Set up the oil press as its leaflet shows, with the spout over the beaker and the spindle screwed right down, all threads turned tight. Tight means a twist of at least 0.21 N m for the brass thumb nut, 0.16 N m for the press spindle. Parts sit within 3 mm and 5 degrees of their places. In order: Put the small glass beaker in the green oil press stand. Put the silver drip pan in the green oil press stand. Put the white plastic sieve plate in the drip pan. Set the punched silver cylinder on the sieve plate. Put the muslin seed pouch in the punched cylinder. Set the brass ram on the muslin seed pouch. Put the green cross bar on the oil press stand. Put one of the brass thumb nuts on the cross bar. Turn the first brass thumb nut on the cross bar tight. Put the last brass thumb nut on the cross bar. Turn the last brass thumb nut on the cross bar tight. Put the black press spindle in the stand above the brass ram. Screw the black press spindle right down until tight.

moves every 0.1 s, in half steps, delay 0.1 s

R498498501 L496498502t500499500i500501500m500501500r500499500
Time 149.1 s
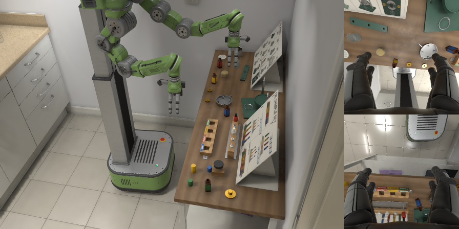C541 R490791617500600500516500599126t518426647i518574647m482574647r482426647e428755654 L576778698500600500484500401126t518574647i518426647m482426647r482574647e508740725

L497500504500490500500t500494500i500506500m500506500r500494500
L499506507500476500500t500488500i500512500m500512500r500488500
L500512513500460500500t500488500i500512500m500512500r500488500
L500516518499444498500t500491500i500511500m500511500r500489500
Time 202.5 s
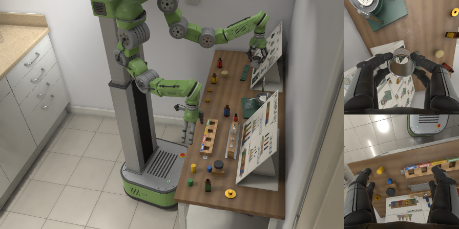C541 R509790559500600500542500591126t518426647i518574647m482574647r482426647e457750611 L611779687500600501416499554036t519525646i518474646m482471647r482529646e541743699

L506468378498524501500
L506476377498524501500
L507486380499524498500
L507492389499524498500
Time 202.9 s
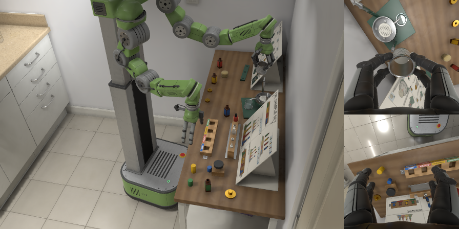C541 R509790559500600500542500591126t518426647i518574647m482574647r482426647e457750611 L613773660499600501427499568036t519525646i518474646m482471647r482529646e547736686

L505496411497518499500
L501494435496512497500
L500496469
L499498494499502498500
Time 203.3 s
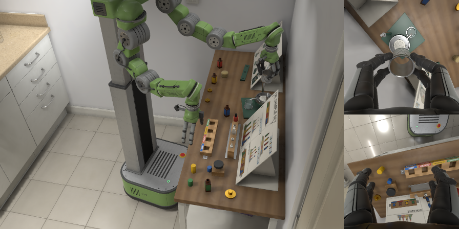C541 R509790559500600500542500591126t518426647i518574647m482574647r482426647e457750611 L614773642500600501435499576036t519525646i518474646m482471647r482529646e549733677

Lt499490497i501515496m501518495r501482495
Li501515496m501518495r501482495
Li501515496m501518495r501482495
Li501515496m501518495r501482495
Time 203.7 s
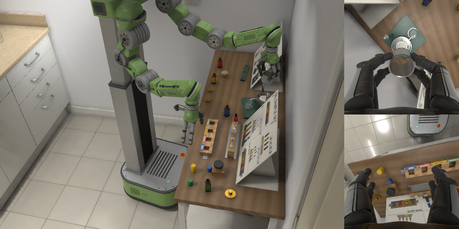C541 R509790559500600500542500591126t518426647i518574647m482574647r482426647e457750611 L614773642500600501436500576036t519525646i518474646m482471647r482529646e549733677

Li501515496m501518495r501482495
L496498502i501515496m501518495r501482495
Li501515496m501518495r501482495
Li501515496m501518495r501482495
L498498505i501515496m501518495r501482495
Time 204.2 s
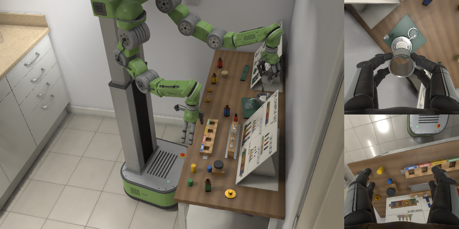C541 R509790559500600500542500591126t518426647i518574647m482574647r482426647e457750611 L614773642500600501436500576036t519525646i518474646m482471647r482529646e549733677

L496498506i501515495m501518495r501482495
Li502515495m502518495r501482495
Li502515496m502518495r502482495
Li502514496m502518495r502482495
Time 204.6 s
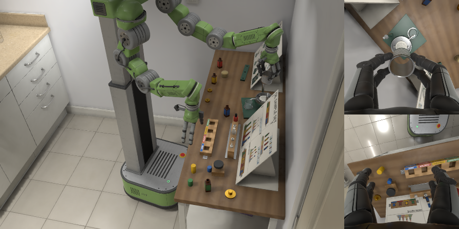C541 R509790559500600500542500591126t518426647i518574647m482574647r482426647e457750611 L614773643500600501436500576036t519525646i518474646m482471647r482529646e549733678

Li502514496m502518495r502482495
L499510503i502515496m502518495r502482495
L499534503i502515496m502518495r502482495
L498564501i502515496m502518495r502482495
L498590501i502515496m502518495r502482495
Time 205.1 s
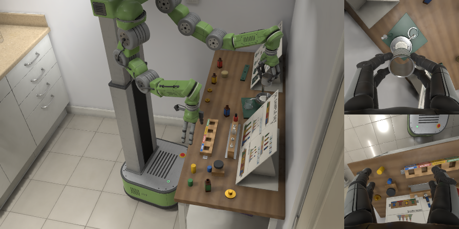C541 R509790559500600500542500591126t518426647i518574647m482574647r482426647e457750611 L615784643500600501436499576036t519525646i518474646m482471647r482529646e549736678

L496594502i502515496m502518495r502482495
L496576502497500499500i502515496m502518495r502482495
L498548501i502515496m502518495r502482495
L499522503i502515496m502518495r502482495
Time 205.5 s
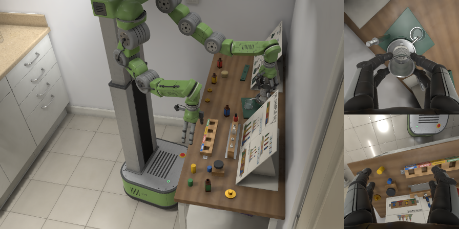C541 R509790559500600500542500591126t518426647i518574647m482574647r482426647e457750611 L615798642499600500436499576036t519525646i518474646m482471647r482529646e547741679

Li502515496m502518495r502482495
Li502515496m502518495r502482495
Li502515496m502518495r502482495
Li502515496m502518495r502482495
Li502515496m502518495r502482495
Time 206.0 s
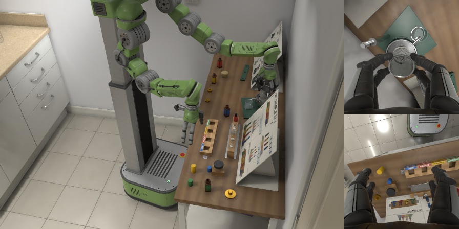C541 R509790559500600500542500591126t518426647i518574647m482574647r482426647e457750611 L614799643500600500436500576036t519525646i518474646m482471647r482529646e547741680

Li502515496m502518495r502482495
L496498502i502515496m502518495r502482495
Li502515496m502518495r502482495
L496500502i502515496m502518495r502482495
L498502501i502515496m502518495r502482495
L498504501i502515496m502518495r502482495
L498504501i502515496m502518495r502482495
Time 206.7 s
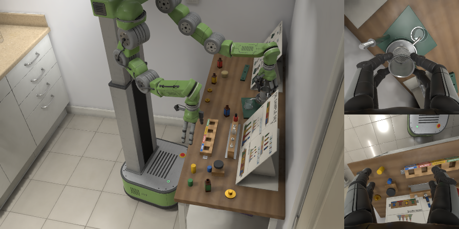C541 R509790559500600500542500591126t518426647i518574647m482574647r482426647e457750611 L614799642500600500436500576036t519525646i518474646m482471647r482529646e546741679

L496506502i502515496m502518495r502482495
L497506504i502515496m502518495r502482495
L497508504i502515496m502518495r502482495
L498508501t499490497i502515496m502518495r502482495
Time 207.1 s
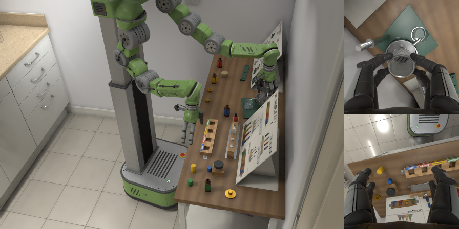C541 R509790559500600500542500591126t518426647i518574647m482574647r482426647e457750611 L614802642500600500436500576036t519525646i518474646m482471647r482529646e546742680

L498506501i502515496m502518495r502482495
L498504501i502515496m502518495r502482495
Li502515496m502518495r502482495
Li502514496m502518495r502482495
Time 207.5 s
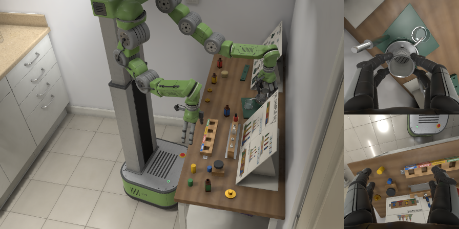C541 R509790559500600500542500591126t518426647i518574647m482574647r482426647e457750611 L614803642500600500436500576036t519526646i518474646m482471647r482529646e546741679

L497500504i502514496m502518495r502482495
Li502515496m502518495r502482495
L497500504500502500500t500495499i501508498m501509498r501491498
Lt500501500i500501500m500501500r500500501
Li500499500m500499500r500501500
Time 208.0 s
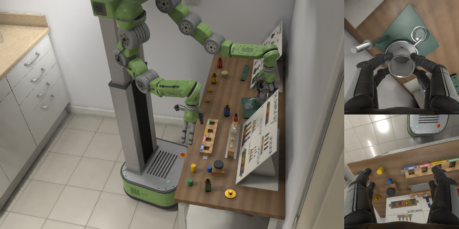C541 R509790559500600500542500591126t518426647i518574647m482574647r482426647e457750611 L614803642500600500436500577038t519527647i518473646m482470647r482530647e546742680

Lt500502500i500499500m500499500r500502500
Lt500502500i500498500m500498500
Lt500503500i500497500m500498500r500502500
Lt500508500i500492500m500493500r500506500
Lt500507500m500494500
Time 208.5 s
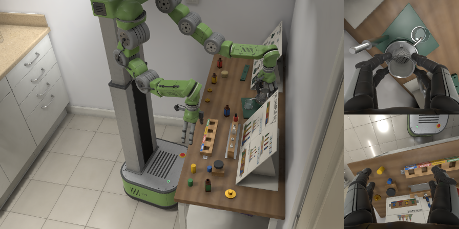C541 R509790559500600500542500591126t518426647i518574647m482574647r482426647e457750611 L614803643500600500436500577046t519531647i518469646m482467647r482533647e546742680

Li500495500m500497500r500503500
hold
L498494501t500499500i500501500m500503500r500498500
L498474501t500496499i500505499m500505499r500495499
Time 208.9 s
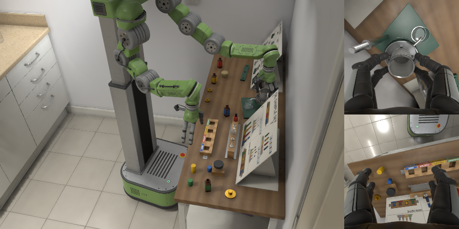C541 R509790559500600500542500591126t518426647i518574647m482574647r482426647e457750611 L614803643500600500436500577055t519535646i518465646m482464647r482536647e546742680

L496448502t500498500i500502500m500502500r500498500
L495420507500498500500t500496499i500506499m500506499r500494499
L489402519500494500500t500501501i500499501m500499501r500501501
L471420555501488502500m500499500r500501500
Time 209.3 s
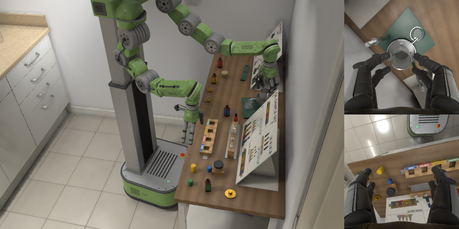C541 R509790559500600500542500591126t518426647i518574647m482574647r482426647e457750611 L614787644501600500435501576047t519532646i518469646m482469646r482531646e546741680

L453452590501480502500
L443486611501474502500
L440506617501472502500r500501500
L442528616502472504500
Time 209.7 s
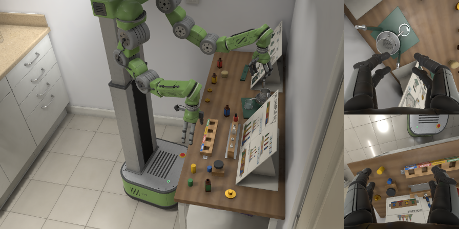C541 R509790559500600500542500591126t518426647i518574647m482574647r482426647e457750611 L604782662502600499424502565051t519534647i518467647m482466646r482533646e535749692

L443544611502472504500
L446554607502474504500
L446558607502474504500
L446560607503474501500
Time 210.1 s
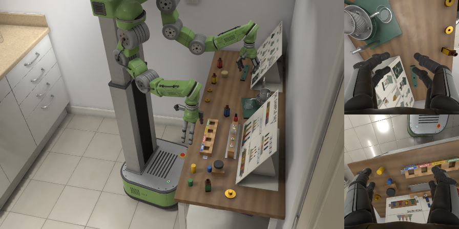C541 R509790559500600500542500591126t518426647i518574647m482574647r482426647e457750611 L592791685501600499413501549051t519534647i518467647m482466646r482534646e521758704

L445560605503474501500
R498498501 L445560605501474502500
L445558605501474502500
L448556602503476501500
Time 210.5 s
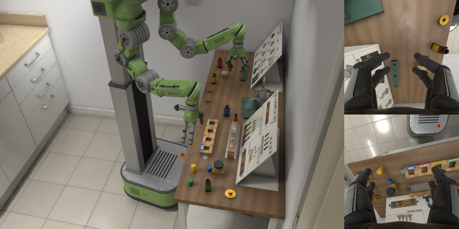C541 R509790559500600500542500591126t518426647i518574647m482574647r482426647e457750611 L580805711501600499404501529051t519534647i518467647m482466646r482534646e506767712

L451552594503478501500
L460540576503482501500
L469528555501486502500
L483516529
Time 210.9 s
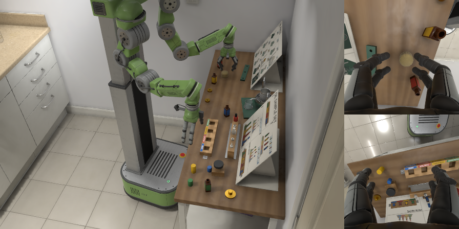C541 R509790559500600500542500591126t518426647i518574647m482574647r482426647e457750611 L572813726500600499401500517051t519534647i518467647m482466646r482534646e498771714

L494506510502498499500
hold
hold
hold
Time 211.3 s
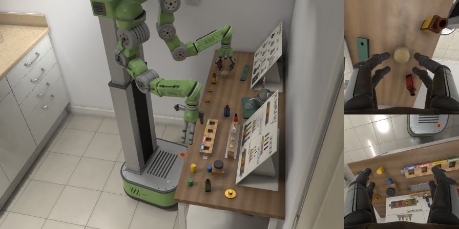C541 R510790559500600500542500591126t518426647i518574647m482574647r482426647e457750611 L570815728500600500401500515051t519534647i518467647m482466646r482534646e497771714

hold
hold
L499500498
Le497468499
Le497468499
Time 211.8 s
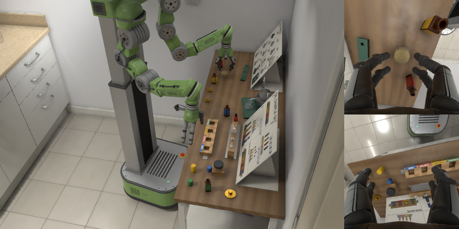C541 R509790559500600500542500591126t518426647i518574647m482574647r482426647e457750611 L571815728500600500401500515051t519534647i518467647m482466646r482534646e497771714

Le497468499
Le497468499
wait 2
L498518501
L499538503
L497544504
L496540502
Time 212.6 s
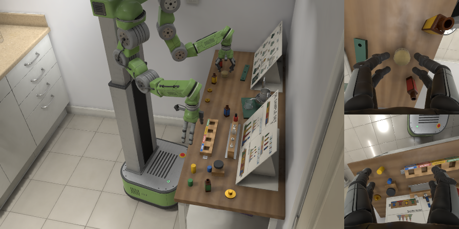C541 R509790559500600500542500591126t518426647i518574647m482574647r482426647e457750611 L571822729500600500401500515051t519534647i518467647m482466646r482534646e496772713

L498524501
L498508501
hold
L497500499
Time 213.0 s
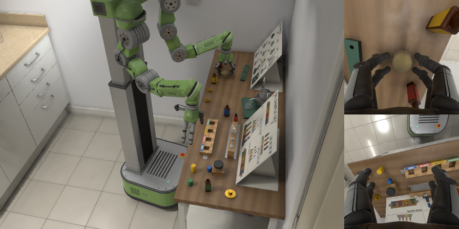C541 R509790559500600500542500591126t518426647i518574647m482574647r482426647e457750611 L570825729500600500401500515051t519534647i518467647m482466646r482534646e496773713

hold
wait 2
Lt500494500i500505500m500505500r500495500
L498498501500502500500
Li500505500
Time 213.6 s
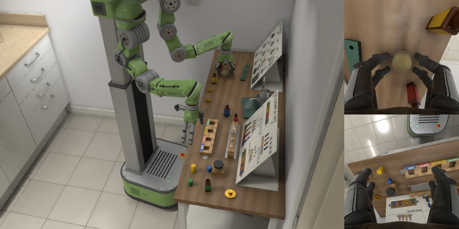C541 R509790559500600500542500591126t518426647i518574647m482574647r482426647e457750611 L571825728500600500401500516044t519530647i518470647m482469646r482531646e496773713

Lt500494500i500506500m500505500r500495500
Lt500494500i500506500m500505500r500495500
L498500501500498500500t500494500i500506500m500505500r500495500
Lt500494500i500506500m500505500r500495500
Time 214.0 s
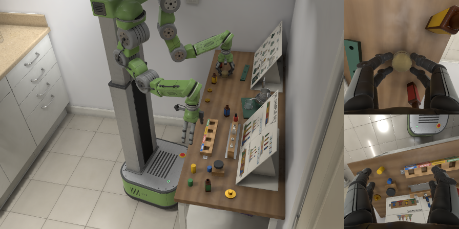C541 R509790559500600500542500591126t518426647i518574647m482574647r482426647e457750611 L570825729500600500401500515034t519524647i518475647m482474646r482526646e496773713

Lt500499499i500501499m500505500r500495500
Lm500505500r500495500
Li500500499m500499500r500499500
Lt500493499i500508499m500504499r500496499
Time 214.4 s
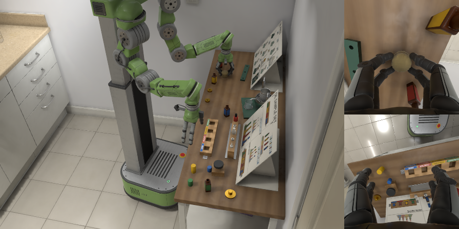C541 R509790559500600500542500591126t518426647i518574647m482574647r482426647e457750611 L570825729500600500401500515034t519524647i518474647m482477647r482523647e496773713

Lt500490498i500513497m500509497r500491497
Lm500510497
hold
hold
L499474498
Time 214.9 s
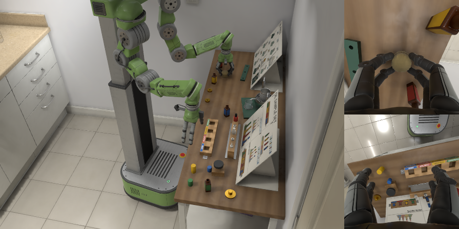C541 R509790559500600500542500591126t518426647i518574647m482574647r482426647e457750611 L570825729500600500401500515030t519522647i518476647m482478646r482521646e496773713

L503446492500502500500
L517432462500508500500
L534428429500516500500t499491497i500514496m500511497r500490497
L548430407500522500500t499490496i500515495m500512496r500489496
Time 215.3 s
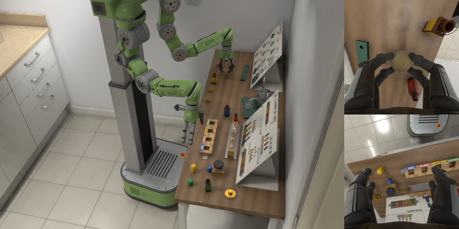C541 R509790559500600500542500591126t518426647i518574647m482574647r482426647e457750611 L573814723500600500402500519030t519522647i518476647m482478646r482521646e500770713

L553434395498524501500t499489496i500516495r500488496
L554436393498524501500m500512496
L554436393498524501500
L552434394498524501500
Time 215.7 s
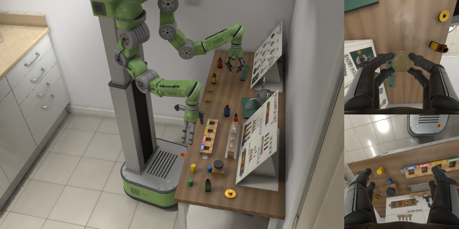C541 R510790559500600500542500591126t518426647i518574647m482574647r482426647e457750611 L586799698500600501407499538029t519522646i518476647m482478646r482521646e515763708

L552434394499526498500
L550434395499526498500
L552436394497524499500
L554438393497524499500
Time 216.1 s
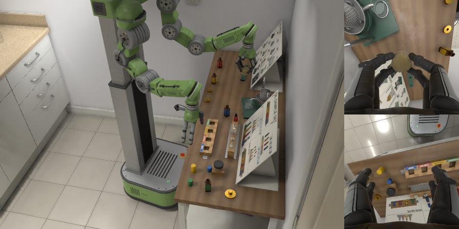C541 R509790559500600500542500591126t518426647i518574647m482574647r482426647e457750611 L597787678499600501415499553029t519522646i518476647m482478646r482521646e530750697

L554444393497526499500
L553460391499526498500
L552478394499524498500
L544488413497520499500
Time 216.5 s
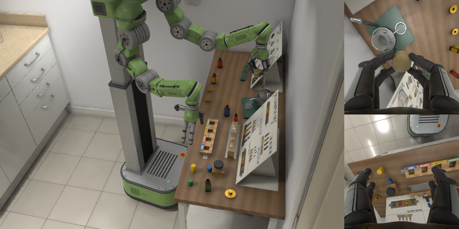C541 R510790559500600500542500591126t518426647i518574647m482574647r482426647e457750611 L609778654499600501426498568029t519522646i518476647m482478646r482521646e545739683

L531492437496516497500
L515496468
hold
L498500505t500491498i500513496m500510497r500491497
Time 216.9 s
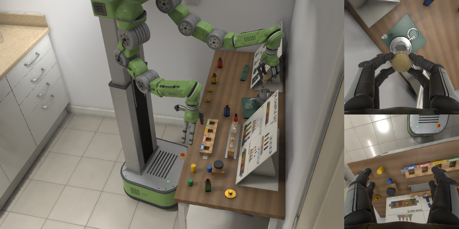C541 R509790559500600500542500591126t518426647i518574647m482574647r482426647e457750611 L615776642499600501433499574029t519522646i518476647m482478646r482521646e549733678

Lt500493498i500511497m500508497r500493498
hold
L499500503
Lm500508498
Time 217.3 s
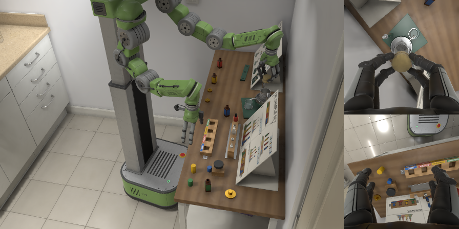C541 R509790559500600500542500591126t518426647i518574647m482574647r482426647e457750611 L615777643500600500433500574030t519522647i518476647m482478646r482521646e549734678

hold
hold
hold
L497498504
L497498504
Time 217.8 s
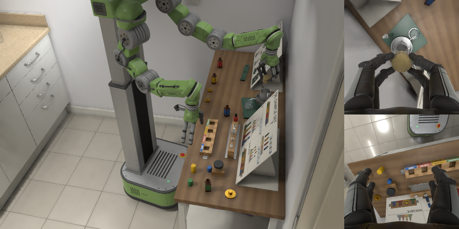C541 R509790559500600500542500591126t518426647i518574647m482574647r482426647e457750611 L615777643500600500433500574030t519522647i518476647m482478646r482521646e549734678

hold
hold
L497522504
L497548504
L496560502
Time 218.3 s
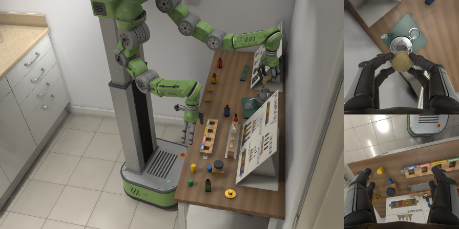C541 R509790559500600500542500591126t518426647i518574647m482574647r482426647e457750611 L615782643499600500433499574030t519522647i518476647m482478646r482521646e548736679

L498554501t499491497i500512496m500510497r500491497
L496534502499502498500t499490497i500514496m500511497r500489497
L497512504t500489497i500515496m500512496r500488496
Lt500491497i500513496m500510497r500490497
